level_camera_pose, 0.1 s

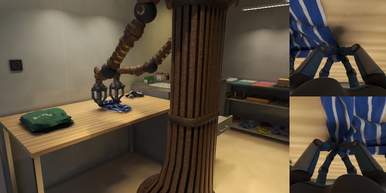R -268 459 1890, -2 100 2, -100 -2 -2, 9, tips 0 -16 174, 12 -1 172, -1 13 172, -13 -1 172. L -400 452 1750, -3 100 2, 1 2 -100, 2, tips 0 11 175, 9 1 173, 2 -10 174, -10 2 174. Base. Camera 1319, 0 22 98, 100 0 0
R433615723498600502400498498009t500500500i500500500m500500500r500500500 L400613688497600502501502400002t500500500i500500500m500500500r500500500 B500500500

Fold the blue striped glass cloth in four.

R430619726499600501400499498000t500521486i473501480m501471479r529501479 L396617691499600501501501400000t500478484i469499474m498534472r533497472
